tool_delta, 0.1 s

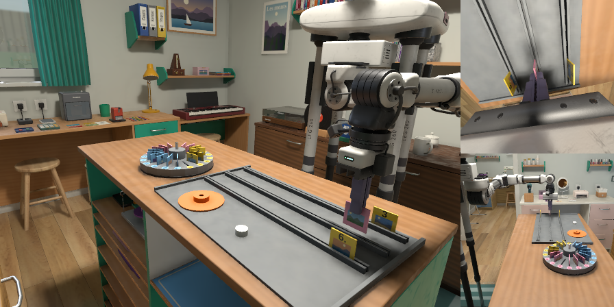R 253 257 516, 0 100 -1, 80 1 60, 2. Base. Camera 336, 1 29 96, 100 -2 0

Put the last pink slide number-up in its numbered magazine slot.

R524498456500500501498 B500500500
